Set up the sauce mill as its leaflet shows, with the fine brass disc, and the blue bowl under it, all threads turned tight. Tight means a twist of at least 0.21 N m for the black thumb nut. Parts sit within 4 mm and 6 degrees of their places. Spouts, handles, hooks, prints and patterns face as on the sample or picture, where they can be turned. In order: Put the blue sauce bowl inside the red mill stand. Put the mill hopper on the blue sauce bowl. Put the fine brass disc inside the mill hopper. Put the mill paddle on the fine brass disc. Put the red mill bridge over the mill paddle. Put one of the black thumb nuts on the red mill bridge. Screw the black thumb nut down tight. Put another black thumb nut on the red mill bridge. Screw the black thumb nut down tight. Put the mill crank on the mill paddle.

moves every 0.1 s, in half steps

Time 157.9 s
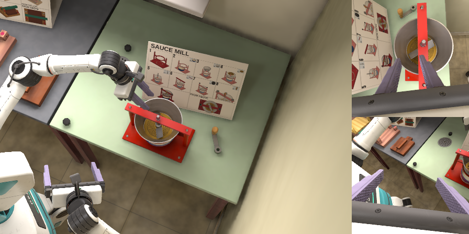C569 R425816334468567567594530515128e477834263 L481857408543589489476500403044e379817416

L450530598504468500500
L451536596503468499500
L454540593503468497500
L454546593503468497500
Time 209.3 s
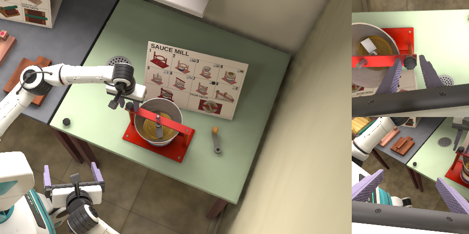C569 R425816333468567567594530515128e477834263 L464865403500600500402500519044e391816406

L500500500500426500500
L500500500500450500500
L500500500500476500500
hold
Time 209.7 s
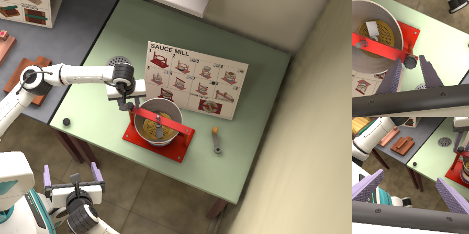C569 R425816334468567567594530515128e477834263 L464865403500600500401500487044e391816406

L500500500500500500500
hold
L500496500
L499480502
L497462503500498500500
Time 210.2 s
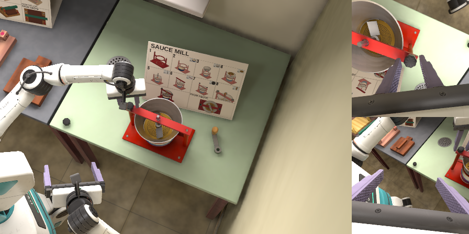C569 R425816334468567567594530515128e477834263 L464862403500600500401500487044e391815405

L490462513500494500500
L478476526500492500500
L453496539500484500500
L428510541500478500500
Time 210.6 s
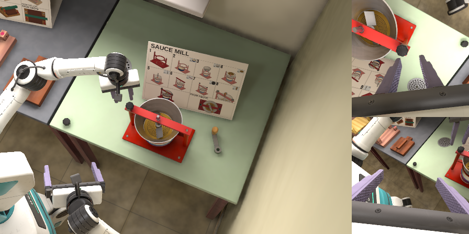C569 R425816333468567567594530515128e477834262 L457858410500600500403500478044e387813409

L412526532500476500500
L408538518500474500500
L407546504499474502500
L406552495497474501500
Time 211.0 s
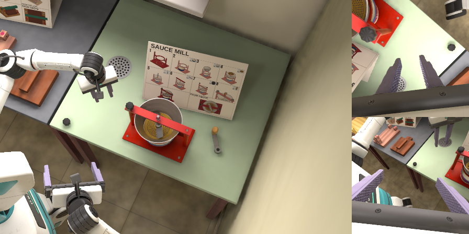C569 R425816333468567567594530515128e477834262 L437866413500600501409501460044e367818422

L409554490497474501500e411522532
L410556488499474502500
L414558483499474502500
L415560481499474502500
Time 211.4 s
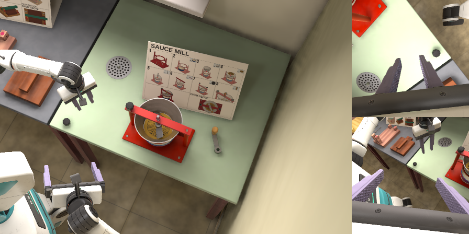C569 R425816333468567567594530515128e477834262 L417879410501600501418501442044e348824428

L417562480499474502500
L420562479497474501500
L425564477497476501500
L435562479499478502500
